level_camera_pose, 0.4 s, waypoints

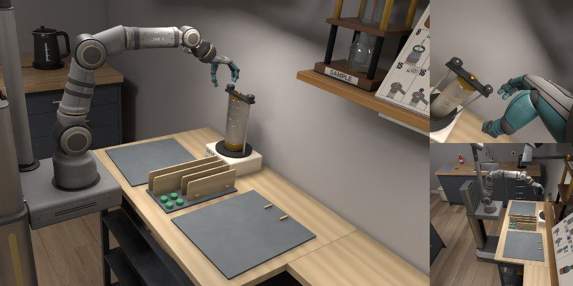R 70 428 1374, 22 97 9, 89 -24 39, 55, tips 13 6 104, 20 73 105, 5 73 105. Base. Camera 1663, 4 44 90, 100 -8 0
R517607593522597509589476539055t500500500i500500500m500500500 B500500500

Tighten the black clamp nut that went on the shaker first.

done
